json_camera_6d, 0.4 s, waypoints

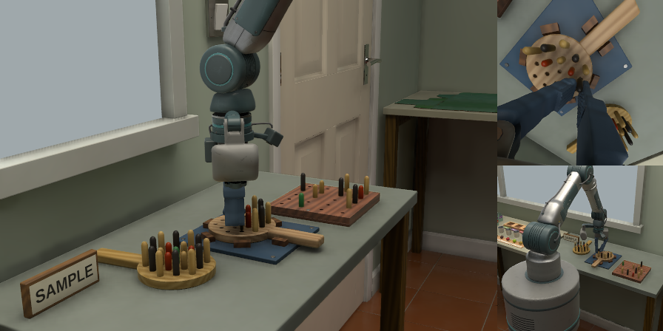R -23 87 1005, 2 97 24, 6 24 -97, 8. Base. Camera 1200, -2 -97 -25
{"arm": {"position": [-0.023, 0.087, 1.005], "rotation": [0.998, -0.036, 0.056, 0.063, 0.239, -0.969], "gripper": 0.008}, "base": [0.000, 0.000, 0.000]}

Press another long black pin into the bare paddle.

{"arm": {"position": [-0.022, 0.097, 1.007], "rotation": [0.998, -0.034, 0.051, 0.058, 0.239, -0.969], "gripper": 0.000}, "base": [0.000, 0.000, 0.000]}
